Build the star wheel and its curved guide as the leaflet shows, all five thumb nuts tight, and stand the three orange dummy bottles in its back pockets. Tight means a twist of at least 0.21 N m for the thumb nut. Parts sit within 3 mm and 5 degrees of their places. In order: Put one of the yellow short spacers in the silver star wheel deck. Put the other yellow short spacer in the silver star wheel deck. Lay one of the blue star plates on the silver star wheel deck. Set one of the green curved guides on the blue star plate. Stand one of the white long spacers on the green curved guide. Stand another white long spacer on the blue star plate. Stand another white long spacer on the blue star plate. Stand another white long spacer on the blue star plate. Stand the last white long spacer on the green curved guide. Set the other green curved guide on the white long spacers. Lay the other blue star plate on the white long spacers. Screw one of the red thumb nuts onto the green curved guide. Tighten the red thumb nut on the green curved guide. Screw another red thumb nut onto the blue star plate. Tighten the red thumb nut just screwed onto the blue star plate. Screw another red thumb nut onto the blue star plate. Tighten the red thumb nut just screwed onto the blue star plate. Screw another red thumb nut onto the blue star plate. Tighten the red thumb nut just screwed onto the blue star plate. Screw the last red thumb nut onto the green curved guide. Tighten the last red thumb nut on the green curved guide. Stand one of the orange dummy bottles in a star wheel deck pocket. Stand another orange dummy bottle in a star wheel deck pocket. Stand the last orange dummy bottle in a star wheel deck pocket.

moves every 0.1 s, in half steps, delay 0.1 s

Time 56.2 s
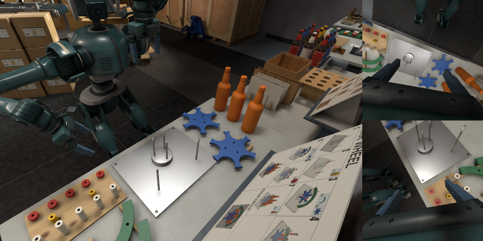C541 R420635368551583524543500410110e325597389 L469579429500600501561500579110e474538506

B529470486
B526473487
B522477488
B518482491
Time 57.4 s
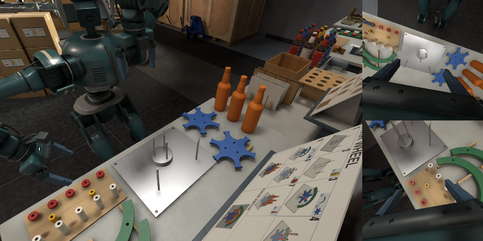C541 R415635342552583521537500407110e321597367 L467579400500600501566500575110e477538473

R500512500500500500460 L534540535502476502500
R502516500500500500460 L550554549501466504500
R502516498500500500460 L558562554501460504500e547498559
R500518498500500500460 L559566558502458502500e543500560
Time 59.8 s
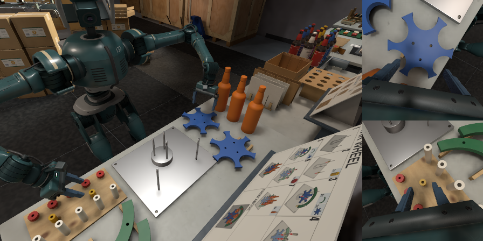C541 R416665341552583520537500407048e324598364 L537661466491599487415499553110e517586542

hold
hold
L500498500500500500500
R502502500
R509514505
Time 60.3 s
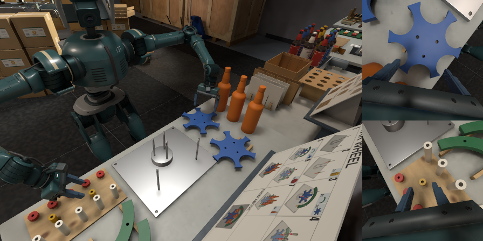C541 R416666341552583520537500407048e324599364 L540666469492599485411499545110e516589544

R519530509
R525538511
R525538511
R519530509
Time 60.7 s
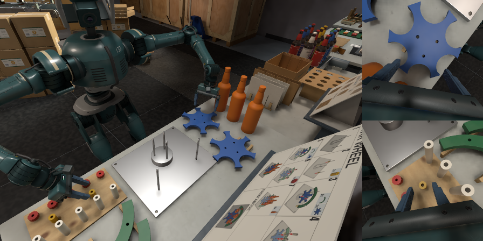C541 R420672342552583520537500407048e328600362 L540666469492599485411499545110e516589544

R512520504
R506510501
hold
hold
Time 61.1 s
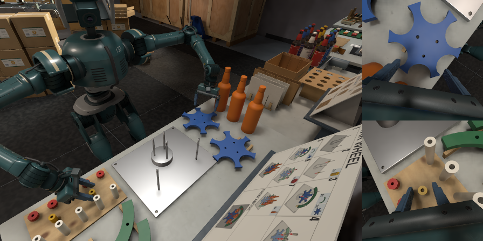C541 R422676343552583520537500407048e331601360 L540665469492599485411499545110e516589544

hold
R500500500502500500460
R500500500502500500460
R500500500500500500460
R500500500500500500465
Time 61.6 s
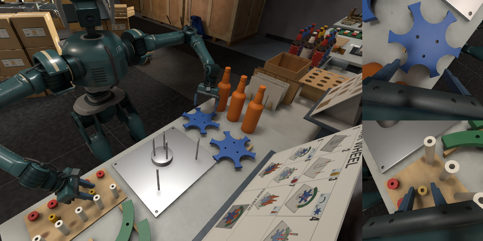C541 R422676343552583521537501407035e331601360 L540665469492599485411499545110e516589544

hold
hold
hold
hold
R500484502
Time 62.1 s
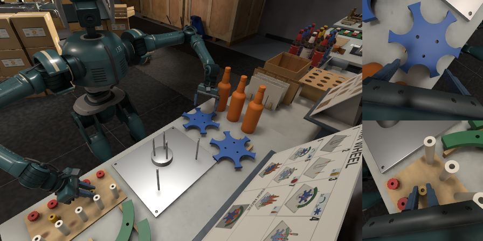C541 R422676343552583521537501407019e331601360 L540665469492599485411499545110e516589544

R502456502
R515434506 L500500500
R538426515500502500500
R559428526500504500500
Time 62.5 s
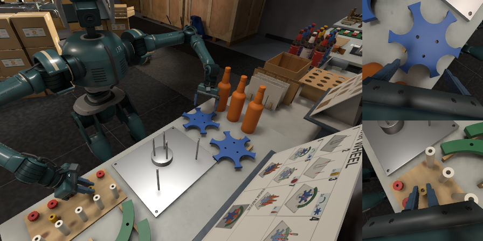C541 R423670344552583521536500407019e329600361 L540665469492599485411499545110e516589544

R574438534
R582448537500502500500e554490471
R586456537500504500500e565488468
R588460540e570486473
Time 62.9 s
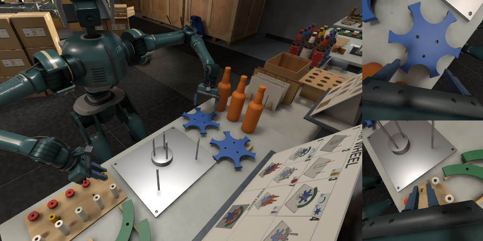C541 R436656350552583520535500406019e337598356 L540665469492599485411499545110e516589544

R590466540500502498500e576486476
R592466540500504498500
R592470540
R592472540500504500500
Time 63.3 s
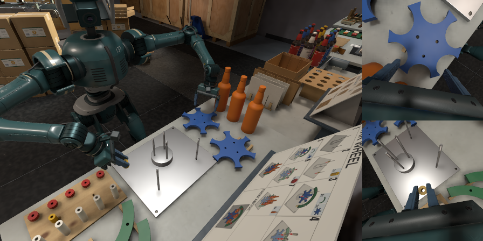C541 R455648358553583519533501406019e354595351 L540666469492599485411499545110e516589544

R592474540
R591476542498504498500
R591478542
R592480540500502500500e597478515
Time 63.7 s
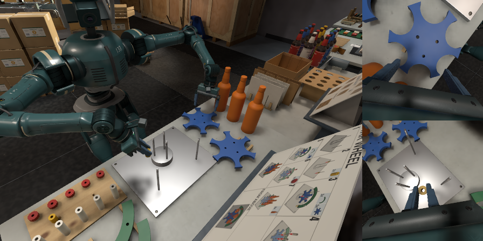C541 R478641368553583517530501405019e374592349 L540666469492599485411499545110e516589544

R594480540500504500500e596482521
R593482542e593488526
R593484542500504498500e594488534
R594488540
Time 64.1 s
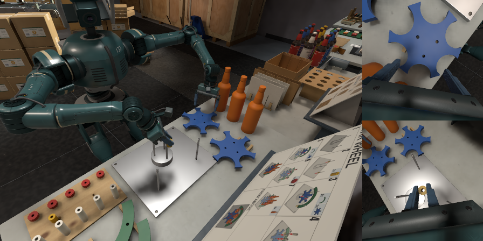C541 R498637377554583516528500404019e395589354 L540665469492599485411499545110e516589544

R594488540500504500500
R590492540
R582500537
R559506526500502498500
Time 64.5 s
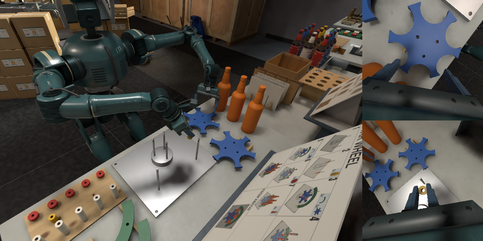C541 R518634386554583515526501403019e415588364 L540665469492599485411499545110e516589544

R527504512
hold
R498500498
hold
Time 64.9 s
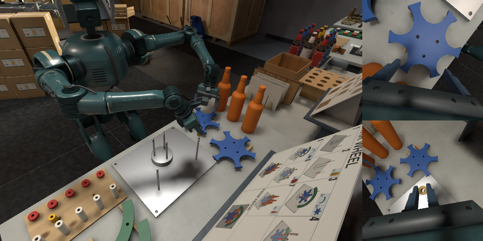C541 R526635390554583514525501403019e422589369 L540665469492599485411499545110e516589544

R500506500
R500516500498500502500
R500520500
R500518500
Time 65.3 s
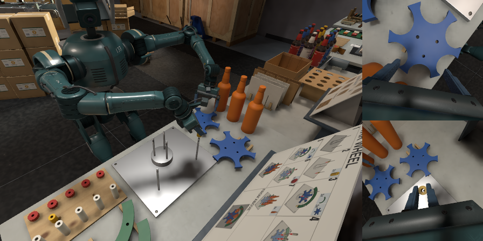C541 R526636390554583514525501403019e422589369 L540666469492599485411499545110e516589544

R500516500
R500518500
R500516500
hold
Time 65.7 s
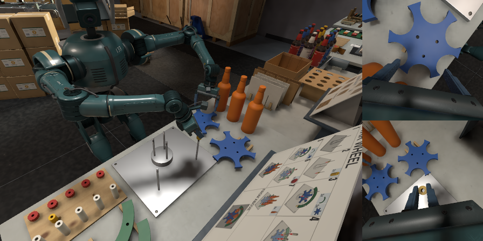C541 R526640390554583514525500403019e422591369 L540666469492599485411499545110e516589544

hold
hold
R500514500
R500534500
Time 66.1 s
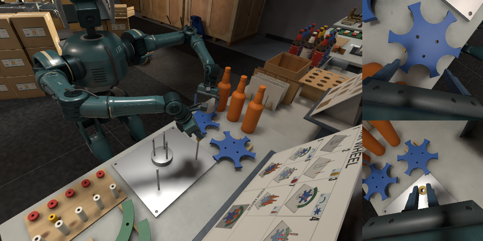C541 R526641390554583514525500403019e422592369 L540666469492599485411499545110e516589544

R500560502
R500576502
R500584500500500498500
R500586500
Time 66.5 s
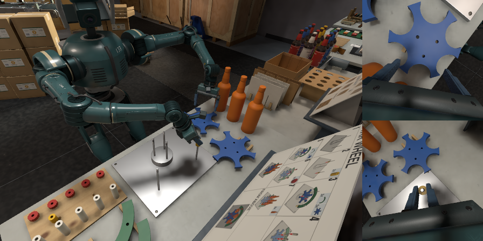C541 R526651390554583514525500403019e423597370 L540666469492599485411499545110e516589544

R500586500
R500580500
R500556500
R500530500
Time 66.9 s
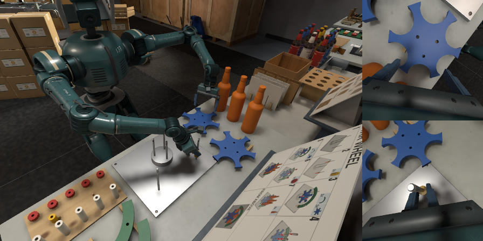C541 R526671390554583514525500403019e424608372 L540666469492599485411499545110e516589544

R500512500
hold
hold
R500500500500500500528
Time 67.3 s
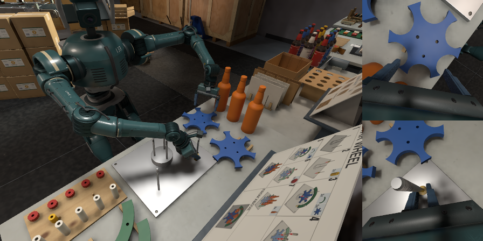C541 R526675390554583514525500403019e424610372 L540665469492599485411499545110e516589544

hold
hold
hold
hold
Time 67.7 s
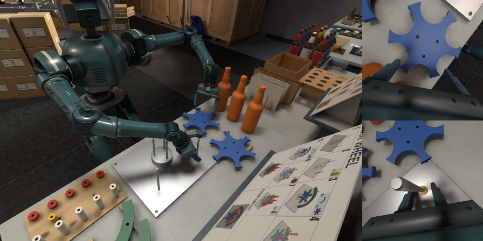C541 R526675390554583514525500403045e424610372 L540666469492599485411499545110e516589544

hold
R500496500
R500470500
R500438500
R498410498
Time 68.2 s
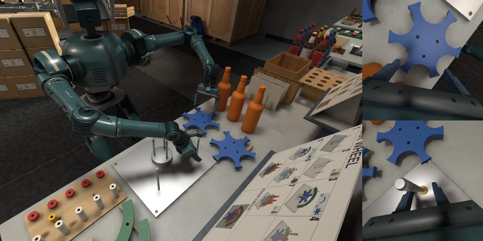C541 R526673390554583514525500403047e424609372 L540666469492599485411499545110e516589544

R492398497
R476398487500498500500e473438472 Le500498500
R457408476
R436426465502498502500
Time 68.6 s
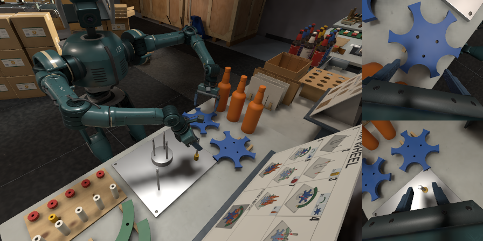C541 R524652389555583514525499403047e420597367 L540666469492599485411499545110e516589544

R421444457502496502500
R411462452
R406474449500496500500
R402486449
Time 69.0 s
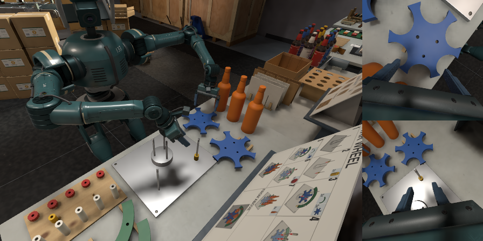C541 R510640381554583515527500404047e404590357 L540666469492599485411499545110e516589544

R402494447
R402502447502498502500e400504477
R402508447502496502500e401504485
R402512447500496500500
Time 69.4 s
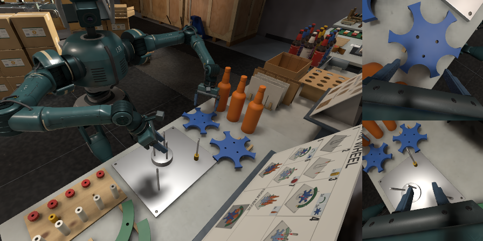C541 R487637369554583516528500404047e383590350 L540665469492599485411499545110e516589544

R402514447
R404516449500498500500
R406520449
R406522449500496502500
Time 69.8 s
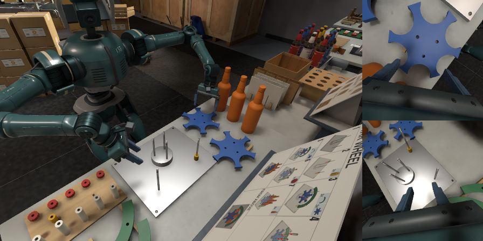C541 R465639358554582517530500405047e361593350 L540665469492599485411499545110e516589544

R404522449
R404526449
R406526449502498500500
R408528450
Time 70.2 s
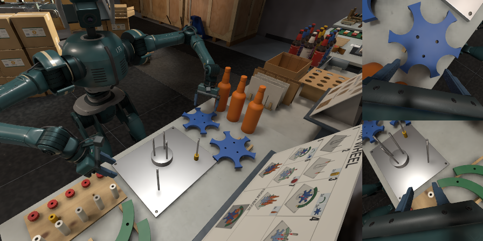C541 R445644347553583518532500405047e342596354 L540665469492599485411499545110e516589544

R408530450500496502500
R406530449
R408532450500498500500
R408534450500498500500
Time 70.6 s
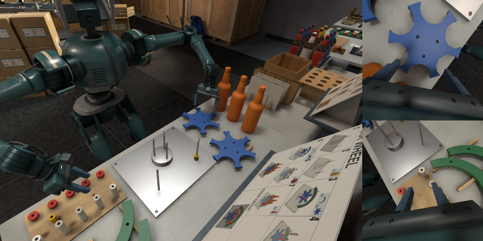C541 R424651336553583519534500406047e329598361 L540666469492599485411499545110e516589544

R408536450
R409538452500498502500
R411540452500498500500
R419540455500498500500
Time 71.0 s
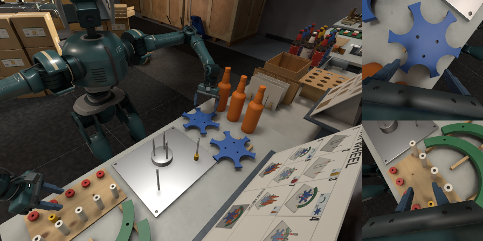C541 R404658325553583520535500406047e323598366 L540666469492599485411499545110e516589544

R430540463500498500500
R460526479
R487508492
R500500500
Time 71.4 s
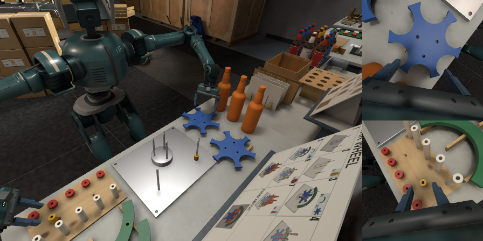C541 R390666318553582521536500407047e322599366 L540665469492599485411499545110e516589544

hold
hold
hold
R512516504
R521532509
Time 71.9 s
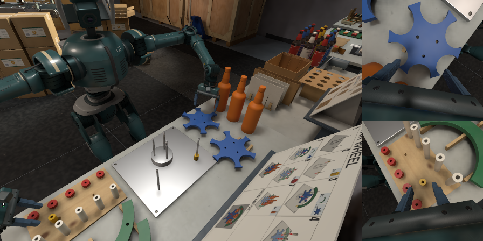C541 R390666317553583520536500407047e322599366 L540666469492599485411499545110e516589544

R525540511
R523538511
R519530509
R513522506
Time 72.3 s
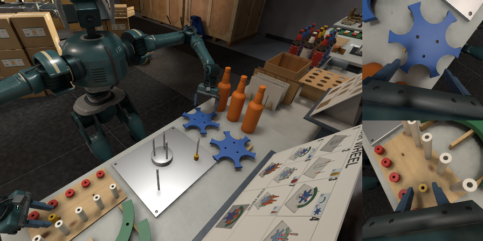C541 R395674320553583521536500407047e325600364 L540666469492599485411499545110e516589544

hold
hold
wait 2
R500500500500500500460
R500500500500500500460
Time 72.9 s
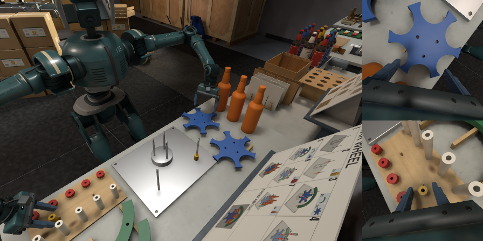C541 R397676320552583521536500407047e326600363 L540666469492599485411499545110e516589544

R500500500500500500460
R500500500500500500463
hold
hold
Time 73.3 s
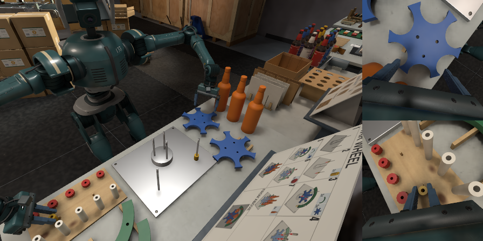C541 R397676320553583521536500407020e326600363 L540666469492599485411499545110e516589544

R500496500
R502470500
R508442501500502500500
R527424508500506502500
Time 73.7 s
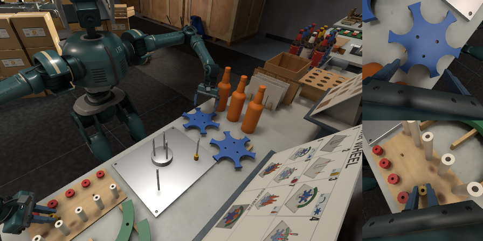C541 R397675320552583521536500407019e325600364 L540666469492599485411499545110e516589544

R550420517500510500500
R572426523500510500500
R583438529500510500500
R591448530500512500500
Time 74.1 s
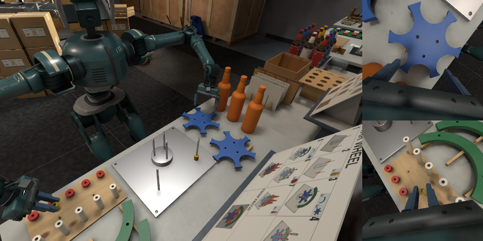C541 R406657323553583517530500405019e324598365 L540666469492599485411499545110e516589544

R593454530500512500500
R595458532500512498500
R597464533500512498500
R599466533500512498500
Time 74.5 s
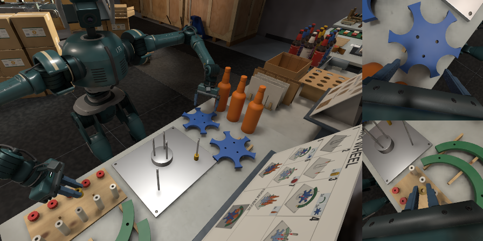C541 R424648329554583513523500403019e331599360 L540666469492599485411499545110e516589544

R599468533500512500500e565492468
R599472533500512500500e573488469
R599474533500512500500e578488476
R598478535500512500500e581490478
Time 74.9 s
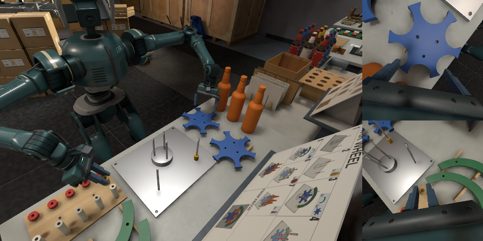C541 R448640337556583508514500401019e345597353 L540665469492599485411499545110e516589544

R601478533500512498500e585490483
R601482533500512498500e594484488
R600486535500510500500
R593494532500510500500
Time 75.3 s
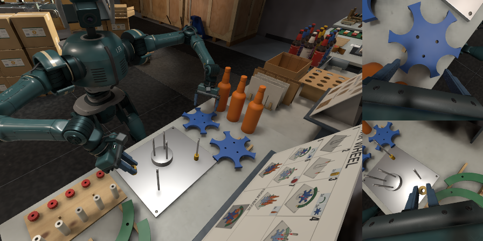C541 R470636344556583503505500400019e364595349 L540665469492599485411499545110e516589544

R579502526500510498500
R546504516
hold
hold
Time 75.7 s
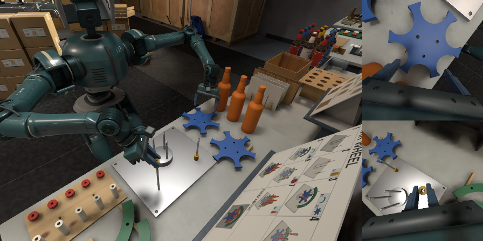C541 R486635350556583500499501400019e380593350 L540666469492599485411499545110e516589544

R498500500500500500500
hold
R500508500
R498516498500500502500
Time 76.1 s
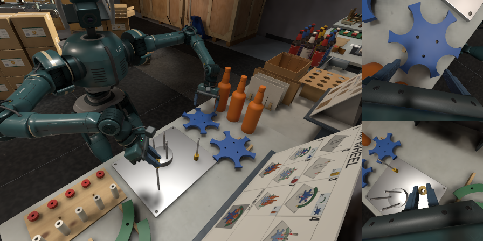C541 R486635350557582500499501400019e380593350 L540665469492599485411499545110e516589544

R498518498
R500516500
R500516500
R500518500
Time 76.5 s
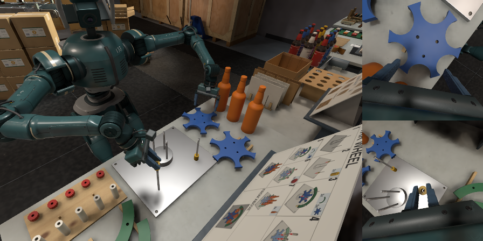C541 R486639350556583500499500400019e380595350 L540666469492599485411499545110e516589544

R500512500
hold
hold
R500516500
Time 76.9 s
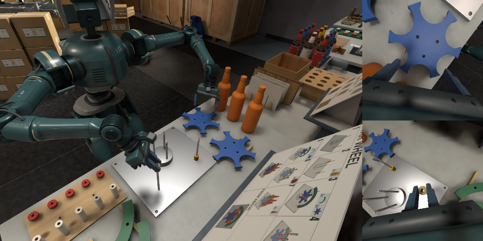C541 R486641350556583499499500400019e380596350 L540666469492599485411499545110e516589544

R500534500
R500558500
R500576500
R500586500
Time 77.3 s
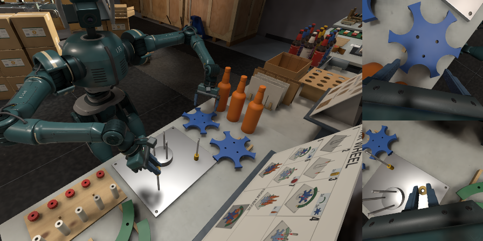C541 R486648350556583499499500400019e380599350 L540666469492599485411499545110e516589544

R500584500
R500584500e505530505
R500580500e507528505
R500556500e508518503
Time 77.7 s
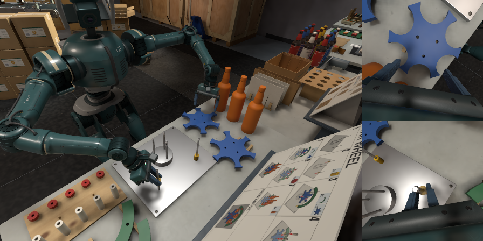C541 R486664350556583500499500400019e382606350 L540665469492599485411499545110e516589544

R498532500e502514502
R500510500e498508502
Re502500500
hold
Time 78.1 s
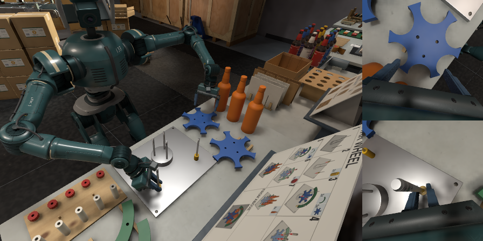C541 R486675350556583499499500400019e383610351 L540665469492599485411499545110e516589544

hold
hold
hold
R500500500500500500540
hold
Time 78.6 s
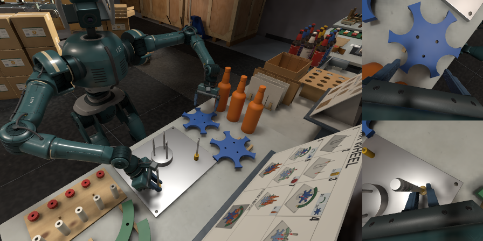C541 R486675350556583499499500400019e383609351 L540665469492599485411499545110e516589544

hold
hold
hold
hold
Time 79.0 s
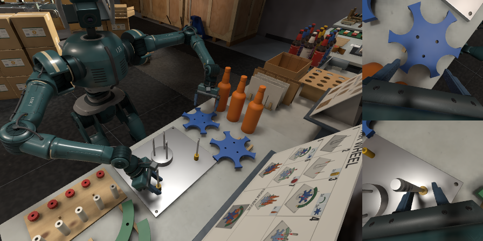C541 R486675350556583499499500400051e383609351 L540666469492599485411499545110e516589544

hold
hold
R490488501
R474464501500496500500
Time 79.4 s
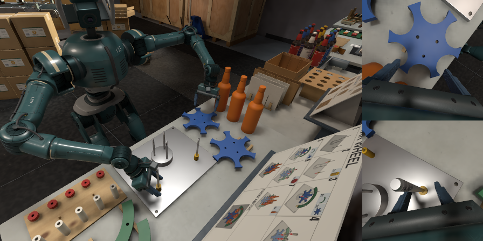C541 R486675350556583499499500400059e383609351 L540666469492599485411499545110e516589544

R459450493499488504500
R448454483499476508500
R443464476499466510500
R441468470498464512500
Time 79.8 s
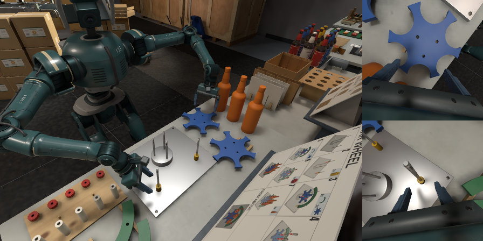C541 R476666348552585505511500401059e375605350 L540666469492599485411499545110e516589544

R440470468498464512500
R438472466496464512500
R436474463496464512500
R436474463494464511500
